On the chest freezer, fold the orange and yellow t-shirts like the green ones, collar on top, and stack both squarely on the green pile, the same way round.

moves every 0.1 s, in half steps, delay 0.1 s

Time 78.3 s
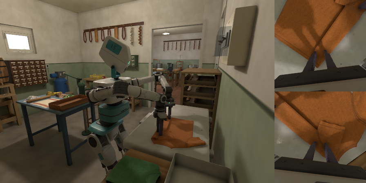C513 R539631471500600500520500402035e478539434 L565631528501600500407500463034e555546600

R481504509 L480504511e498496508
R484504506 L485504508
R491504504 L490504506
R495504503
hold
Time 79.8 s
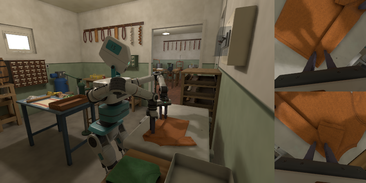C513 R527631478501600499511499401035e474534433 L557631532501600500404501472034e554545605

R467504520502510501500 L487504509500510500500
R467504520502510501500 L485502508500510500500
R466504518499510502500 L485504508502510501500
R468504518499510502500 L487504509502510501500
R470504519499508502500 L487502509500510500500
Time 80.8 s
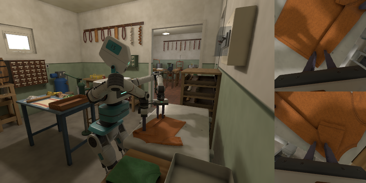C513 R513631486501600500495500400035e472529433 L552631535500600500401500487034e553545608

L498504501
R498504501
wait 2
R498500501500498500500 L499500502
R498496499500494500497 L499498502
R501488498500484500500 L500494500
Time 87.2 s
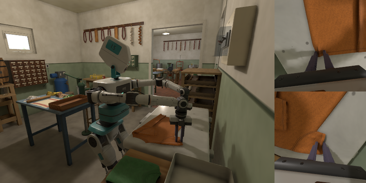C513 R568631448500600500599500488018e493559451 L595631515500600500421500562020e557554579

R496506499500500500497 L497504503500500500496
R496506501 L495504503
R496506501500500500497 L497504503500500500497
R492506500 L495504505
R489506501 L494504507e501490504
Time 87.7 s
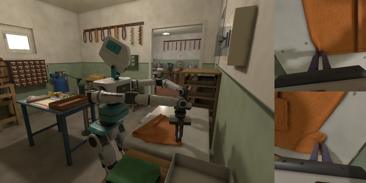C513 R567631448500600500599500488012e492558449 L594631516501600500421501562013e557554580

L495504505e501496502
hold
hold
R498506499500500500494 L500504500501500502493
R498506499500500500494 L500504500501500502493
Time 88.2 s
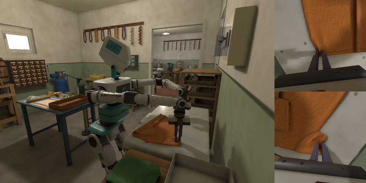C513 R566631448500600499599500488012e491557447 L593631516500600500421500562013e557553582

R498506499501500502494 L499504502500500500493
hold
R500506500500500500500
hold
hold
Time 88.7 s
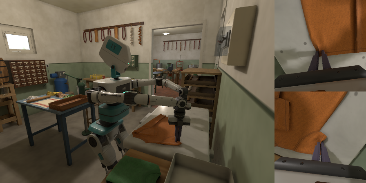C513 R566631448500600500599500488004e491557447 L593631516500600500421500562005e557553581

L500504500
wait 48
R499502502
R498498501499502498500 L498500501499500498500
R495488503497506495500 L498496501497500497500
R492476506496510493500 L497492503495500495500
R489466509494512490500 L497486503494500492500
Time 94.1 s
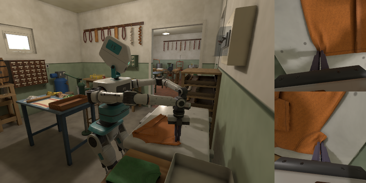C513 R565630448502600499599498486004e489555444 L593631516501600499421502562005e557553583

R484460512492514490500 L495482505492500490500
R479456517491516487500e468446474 L494480507491500489500
R473456522492518485500 L492482508491500489500
R468458524492518485500 L490482508491500487500
R465462528491518487500 L488484507491500487500e493482542
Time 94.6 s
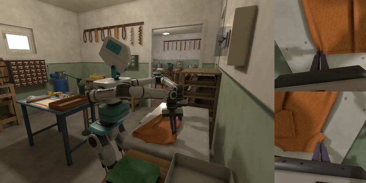C513 R559618453514598489594483471004e479539435 L591626518513599490422516561005e556549596

R462466531491518487500 L489486509491500489500e493486542
R460472533492518485500 L487488511491500489500e492492543
R458478532492520485500 L487490511491500489500e490492543
R456482533491520487500 L485492510491500489500
R455488535491518487500 L486494513491500487500
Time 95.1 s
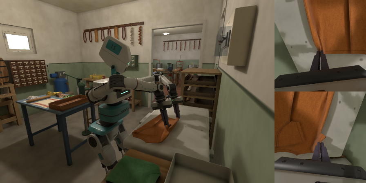C513 R548610462525594477584467457004e472528435 L588622521524595481425530559005e554546607

R455494535491518487500 L486496513491500487500
R456502533491518487500 L487498511489500489500
R457506534492520485500 L487502511491500489500
R459512534492520485500 L485506510491500489500
R460518533491518487500e523480546 L487506511491500487500
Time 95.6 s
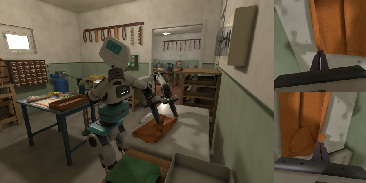C513 R536610472533587463570452447004e473521442 L584622524535590473430544555005e551547617

R461524529491518487500 L487510511491500487500
R463528527492520485500 L487510509491500489500
R468532526492520485500 L490512508489500489500
R473534524492518485500 L492512508489500487500
R476534518491516487500 L492514508491500487500
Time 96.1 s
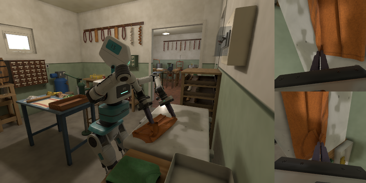C513 R527616479536579451554439442004e480519454 L580624526544582465435557551005e549551623

R482532514492516490500 L493512504492500490500
R487528511494514490500 L495510503494500492500
R492522508496510493500 L498508501495500495500
R495516505497506495500 L500506500497500497500
R498510501499504498500 L500504500499500498500
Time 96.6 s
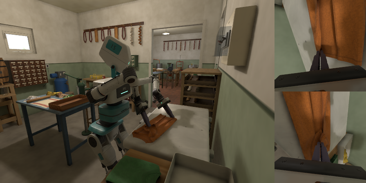C513 R522625482537571440539430440004e490526468 L579627528552575459441566546005e548556627

hold
hold
hold
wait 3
R500500500501500498500
hold
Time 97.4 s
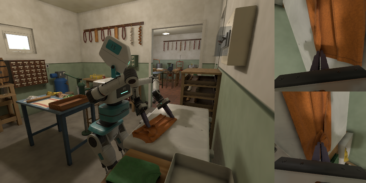C513 R522625483537571440537429440004e490526469 L579628528552575459441567546005e548556627

hold
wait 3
R498502501500504500500 L498500501
R496502505500510500500
R496502507498512499500 L497502503
R496502507500514500500 L497502503
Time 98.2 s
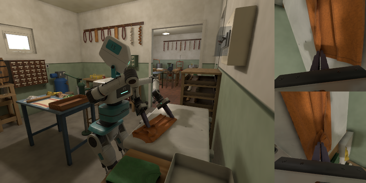C513 R522626483535571439535429438004e490527470 L578628528552575459441567546005e548556627

R496502507500514500500 L497502503
R496500505500510500500 L498500501
R499500504500506500500
hold
L500500500
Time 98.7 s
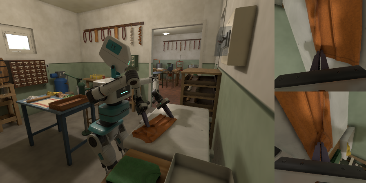C513 R521626485528571435528429435004e492529473 L578628529552575459441567546005e548556628

hold
R498500499500500500511 L500500500498500499513
R501496496 L503496497
R504492493500500500515 L506492493500500500518
L508492494
R501496496500500500514 L505494497500500500505
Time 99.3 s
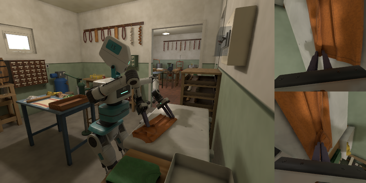C513 R521625484528571435528429435018e492528472 L579627528553574459441567546023e548556628

L504496499
R501498498 L502496499
R499498502 L498498499
R498498508 L493498504
R493498517503498503500 L486498513503500503500e495490509
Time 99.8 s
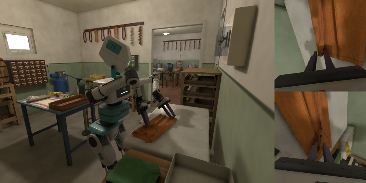C513 R521624483528571435528429435022e491528471 L579626527553574459441567546028e548556628

R490496522507496504504 L481498517505500505500e493486509
R489492524511492507500 L476494518508500510500
R489488526516490509505 L473492522513500514503
R489484524518490509500 L477488523512500516500
R490480520518490511500 L478486521512500516500
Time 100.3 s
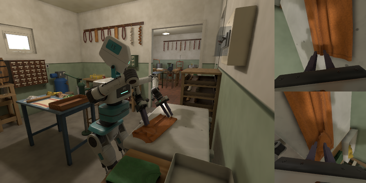C513 R518622490528578445536438430027e489525466 L573624533546581464436558551030e546551630

R493476517518490511500 L480482521512500516500
R495472511518490511500 L482480520514500516500
R496466507518488511503 L485476519514500516500
R499462504518488511504 L485474517512500516500
R499462502516492511500 L488472515511500513500
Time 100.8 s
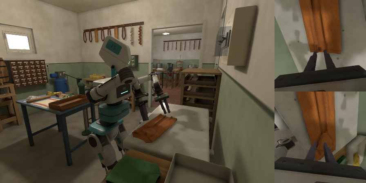C513 R517614494524589462550455426031e481523452 L568618538532591475428541557031e545547630

R500466500514494508500 L490476512509500513500
R501476498511494505500 L494482507506500508500
R501486498505496504500 L498490506505500505500
hold
R502498501
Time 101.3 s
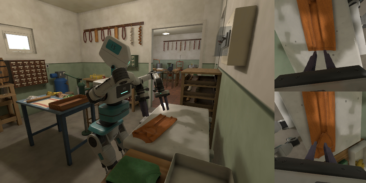C513 R517607494521594472556465425031e477523445 L566613541524595481425531559031e545544629

L500500500
hold
B500500501
B500500509
B500500523
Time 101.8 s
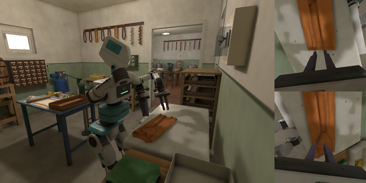C513 R517607494521594472556465425031e477522445 L566613541524595481425531559031e545544629

B500500539
L499500502 B500500553
B500500562
L499500502 B500500566
L499500502500498500500 B500500566
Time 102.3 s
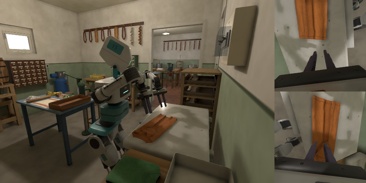C513 R526607511526594477571465439031e497522455 L563613568528595486414531542031e524544649

B500500563
B500500554
R500500500 B500500541
L501500498 B500500526
B500500511
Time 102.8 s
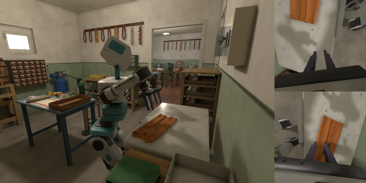C513 R530607527530594482581465452031e511522466 L557613590530595492408531525031e505544662

R501500498 L501500496
hold
L500500500500502500500
hold
L500500500
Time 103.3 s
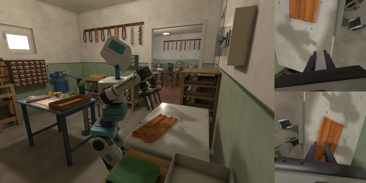C513 R530607527530594482581465453031e512522467 L557613590530595492408531525031e503544663

hold
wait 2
R505500497500502500500 L501500498500498500500
R510502494502506501500 L499500496498496501500
R519502491502512501500 L501500490496494501500
R527504487502516501500 L502500486495490503500
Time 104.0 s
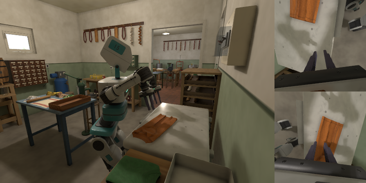C513 R532607527529594482579466450031e513523467 L556613589529595491408531522031e503544663

R536504483504522499500 L501500482493486504500
R543506481504526499500 L502500478491482504500
R545508481504528499500 L502502478491480504500
R544508483506530500500 L501502475490482506500
R544506483506530500500 L501502473490482506500
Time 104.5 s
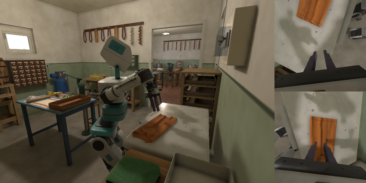C513 R544609521524595479563469429031e514527464 L557614583527595488404528504031e507544659

R542506485504530499500 L501502473491480504500
R541508486504530499500 L503502476491480504500
R540510490506528500500 L503504476491482504500
R539510492506528500500 L501504473488482505500
R538508492504530499500 L501504473488480505500
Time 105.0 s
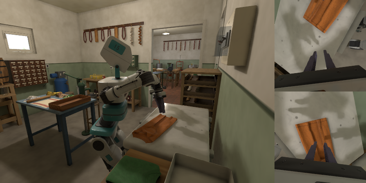C513 R555611518517596479540473412031e516531464 L557614576526595484404523483031e511543656

R536508496504530499500 L501504473491480504500
R536510497506530500500 L501504473491482504500e513494483
R534510497506530500500 L503506474490482506500e510492488
R531510500504530499500 L503506474490480506500e512498487
R532512503504530499500 L501506473491480504500
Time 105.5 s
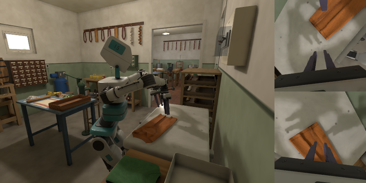C513 R565614517510597479513478403031e519535468 L558616568525595480408516463031e514542652

R532512505504528499500 L501506473491482504500
R528512506506528500500 L501506473489482503500
R527512507506530500500 L502508471489480503500
R526512509504530499500 L502510471490480506500
R526512511504530499500 L504508472490482506500
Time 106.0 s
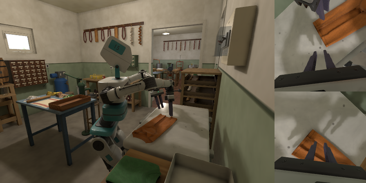C513 R573617519504598482485483403031e522540474 L558618561525594476417508445031e518544648

R525514513506530500500 L501508473491482504500
R523514515506530500500 L501510473491480504500
R520514516504528499500 L502510471489480503500
R520512518504528499500 L502510471489482503500
R519514522504528499500 L501510473490482506500
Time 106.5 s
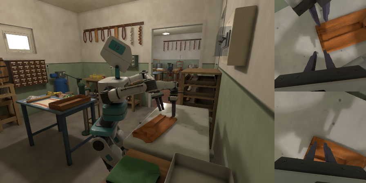C513 R579621522500599486460487409031e523545481 L559620554526592472427500432031e521545644

R517514521504528499500 L501510473490482506500
R514512518504524499500 L502508478493484502500
R510508515504518499500 L501506482493488502500e508500488
R507506512502512499500 L501504488495492503500e504496493
R504504507502508499500 L502504494
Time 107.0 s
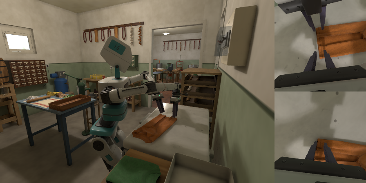C513 R582624527497599490441491420031e524551489 L559623547527591469438492422031e524546640

R503502503 L501502496
R502500501500500500500
R500500500
L499500502
hold
hold
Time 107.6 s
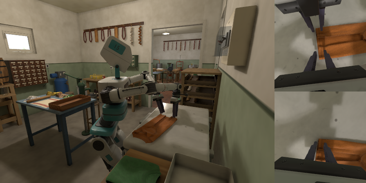C513 R583624528497600491439491421031e524551490 L559623547527591469438491422031e524546639

R500502500 L500502500
R500506500 L500506500
R500512500 L498512499
R500516500 L498516499
R498518499 L501518498
R498518499 L501518498
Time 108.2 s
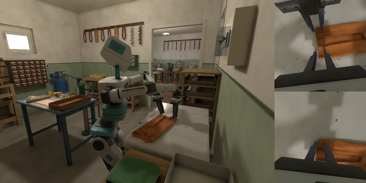C513 R583627528497600491439491421031e524553490 L559626547527591469438491422031e525548639

R499518498 L498518499
R501518498 L498516499
R500514500 L500512500
R500508500 L500508500
R500504500 L500504500
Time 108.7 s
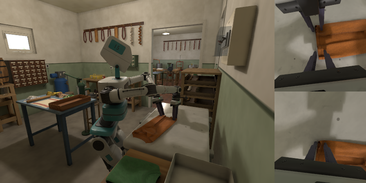C513 R583631528497600491439491421031e525555489 L559630546527591469438491422031e526549639

hold
hold
R498504499 L500502500
R499504498500500500497 L499502498500498500497
R497504497
R497504497500500500493 L497502497500500500494
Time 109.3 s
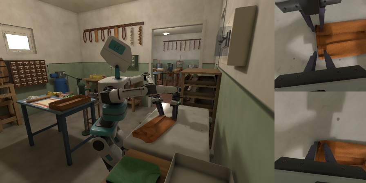C513 R582631527497600491439491421031e525554489 L559630546527591469439491421031e526550638

R497504497 L497502497
R499504496500500500493 L499502498500500500495
R499504496 L499502496
R499504496500500500496 L499502496500500500496
R497504495 L499502498
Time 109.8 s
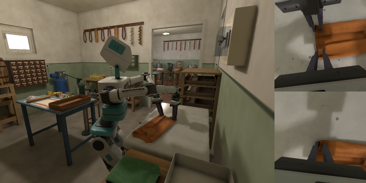C513 R582631527497600491439491421017e525554487 L558630545527591469439491421016e526550638

R497506495500500500496 L497502497500500500497
R497506495 L495502495
R497506495 L495502495
R497506495 L497502495
hold
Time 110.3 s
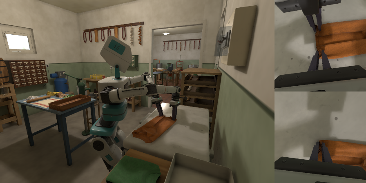C513 R581631526497600491439491421013e525553485 L557630544528591469439491421013e526550637

hold
R499506498500500500494 L502502501500500500494
R499506498500500500494 L502502501500500500494
R501506498500500500494 L500502500500500500493
R501506498
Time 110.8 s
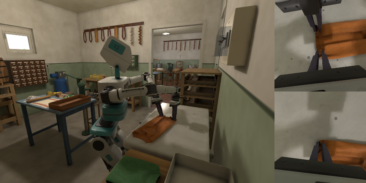C513 R581631525498600491439492421005e525553485 L557630544528591468439491421011e526550637

L500502500500500500494
L502504501
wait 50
R500504500 L502502501
R500502500 L500498500
R499498498 L501494498
R497494497 L499490498
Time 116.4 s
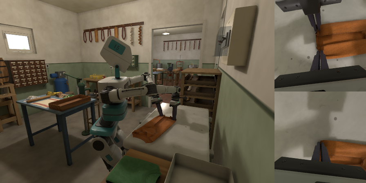C513 R581631525498600491439492421005e525553484 L557630544528591468439491421004e526550637

R497488495 L497484495
R497480495 L495480495
R496476493 L494476492
R494472492 L494472490
R491468489 L492470490e499476489
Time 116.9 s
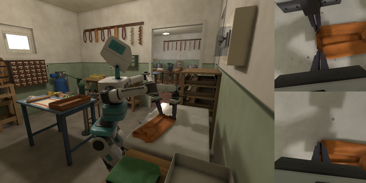C513 R580626524498600491439492421005e524549481 L556624543528591468439491421004e526546636

R487466486 L489466487
R486464482 L486464484502500501500
R484462481502500499500e487464465 L485462479504500499500
R483460479505500495500 L484460477505500495500
R482460474507500496500 L482460476508500494500
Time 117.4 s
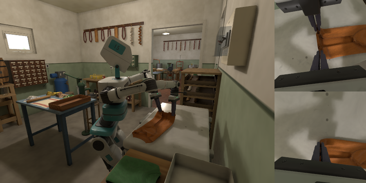C513 R576617520499600492439493421005e522542475 L553616539528591470439493421004e526541633

R480462474507500496500 L480462474508500494500
R478464473507500496500 L479466471507500496500
R477466471507500496500 L477466471507500496500
R476468468507500496500 L475468470508502494500
R476470468508500494500 L476472468508502494500
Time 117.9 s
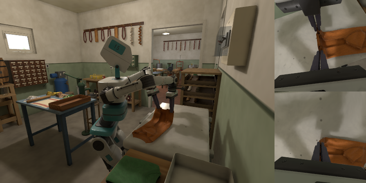C513 R570605511504600500439502421005e515533456 L546604530533591477439503421004e527530619

R476472468508500494500 L474472466506500493500
R474476466507500496500 L472474465506500493500
R473478463507500496500 L472478465507500496500e489468443
R471480463507500496500 L473482463507500496500
R471482463507500496500 L471482463508500494500
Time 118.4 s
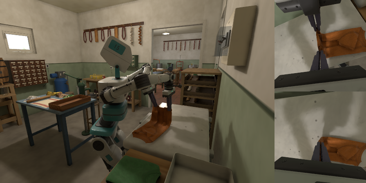C513 R563599503510599506439511422005e507531443 L539598522538591483439511422004e525523607

R471486463507500496500 L471484463506500493500
R473488463505500495500 L473488463505500495500
R483494479 L484494477505500497500
R493498494
hold
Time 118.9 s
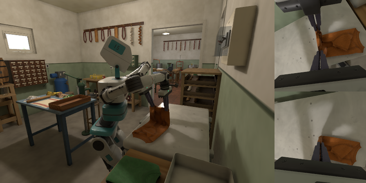C513 R556595494514598512440518422005e497532430 L532594512543590489439519423004e521518592

hold
L498500499
hold
hold
hold
R502500501 L501500502 B500500499
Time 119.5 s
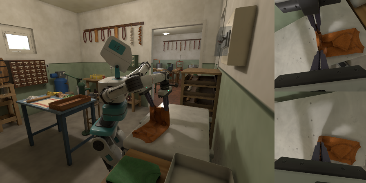C513 R556595494514598512440518422005e497532430 L532594513542590488439519423004e522518592

R501500502 B500500497
R501500502 L501500502500498500500 B500500495
R503500505502498499500 L501500502 B500500494
R504500507 L502500507500498500500 B500500492
R504500509500498500500 L504500509500498500500 B500500490
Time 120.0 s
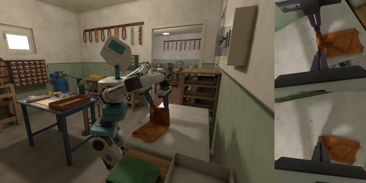C513 R556595493514598513439519423005e495532429 L532594512542590488439518423004e523518591

R505500514500496500500 L504500509500496500500 B500500488
R508500517500496500500 L503500511500496500500 B500500487
R509500519500496500500 L505500514500496500500 B500500485
R509500521500494500500 L505500518500494500500 B500500484
R511500522500494500500 L507500519500494500500 B500500483
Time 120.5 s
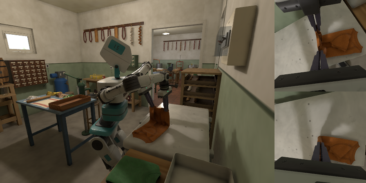C513 R555595491514598512438518424005e493532430 L532594511542590487438518424004e526518590

R510500524500494500500 L507500521500494500500 B500500482
R511500528500494500500 L506500522500494500500 B500500480
R513500528501494498500 L508500523502492501500 B500500479
R512500530501492498500 L508500523502492501500 B500500478
R514500531500492500500 L508500525500492500500 B500500478
